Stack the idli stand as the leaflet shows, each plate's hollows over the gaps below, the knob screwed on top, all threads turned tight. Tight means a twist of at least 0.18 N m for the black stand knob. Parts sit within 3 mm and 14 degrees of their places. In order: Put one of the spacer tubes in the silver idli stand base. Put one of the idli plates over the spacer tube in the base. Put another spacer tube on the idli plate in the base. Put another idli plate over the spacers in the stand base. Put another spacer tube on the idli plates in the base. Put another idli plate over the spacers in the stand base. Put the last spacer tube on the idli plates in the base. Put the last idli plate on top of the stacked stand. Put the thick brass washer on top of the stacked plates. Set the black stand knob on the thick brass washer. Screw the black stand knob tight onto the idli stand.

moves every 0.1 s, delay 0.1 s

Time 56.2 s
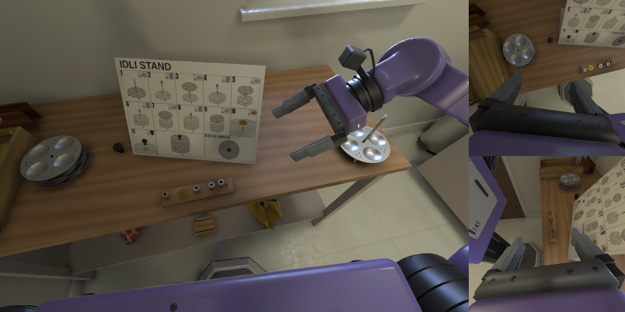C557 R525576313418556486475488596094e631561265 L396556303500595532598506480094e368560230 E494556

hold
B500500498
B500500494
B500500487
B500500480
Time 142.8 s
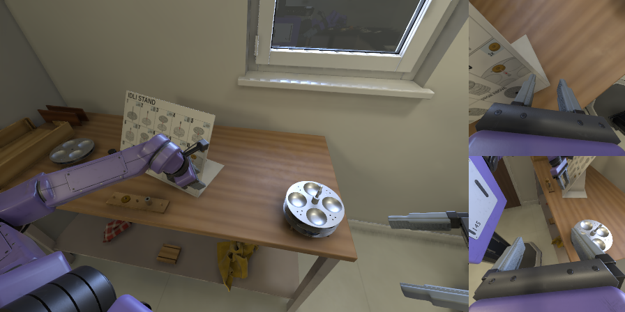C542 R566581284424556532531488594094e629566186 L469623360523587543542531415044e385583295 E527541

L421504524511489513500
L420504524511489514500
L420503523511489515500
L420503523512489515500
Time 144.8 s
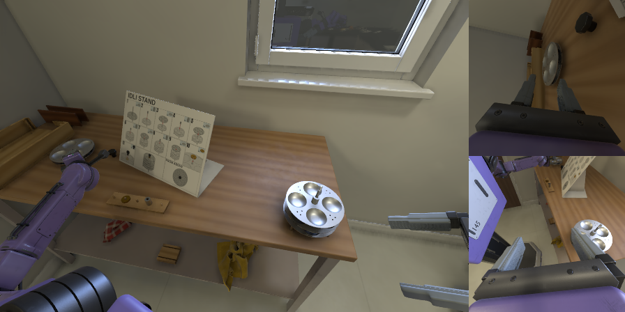C542 R566581284424556532531488594094e629566186 L346628391435525572518597483044e385612267 E527541

L451510506508494510500e508506520
L462511505506496508500e503498518
L474509503e499494514
L484506501
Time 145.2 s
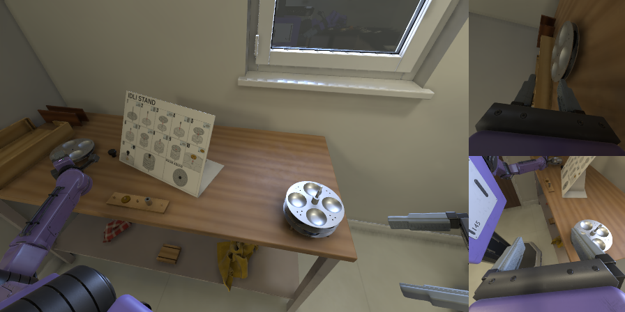C542 R566581284424556532531488594094e629566186 L330631393429512569509599492044e388615273 E527541

L493503500501499501500
hold
L499500500
hold
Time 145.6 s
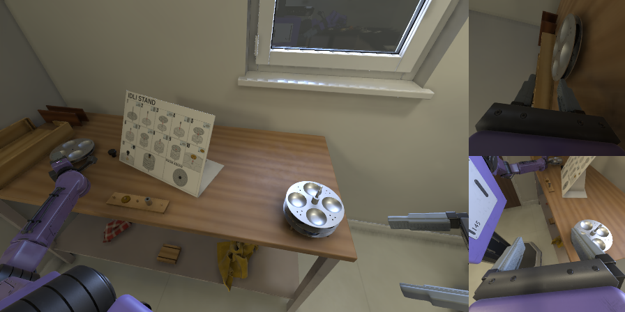C542 R566581284424556532531488594094e629566186 L328632394428510569507600494044e388613275 E527541

L499501500
L497505502e498495505
L495510505e498492509
L493511508e498489514
L491508509e499489516
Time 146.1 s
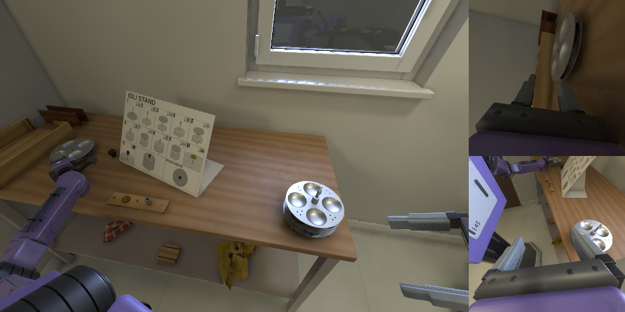C542 R566581284424556532531488594094e629566186 L327633394428510569507600494044e388612277 E527541

L492504507e499492512
hold
hold
L500500500
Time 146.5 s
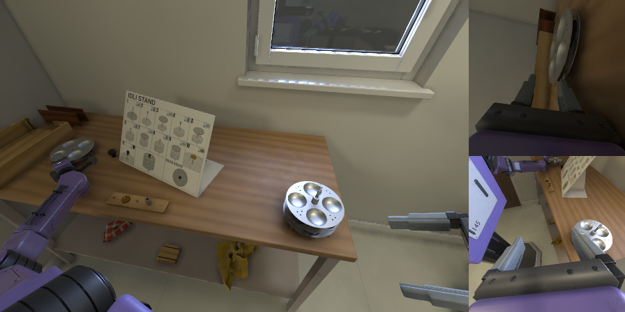C542 R566581284424556532531488594094e629566186 L324636396428510568507600494044e388610281 E527541

hold
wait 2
L500500501
L499500502e499494504
L497501504e498491507
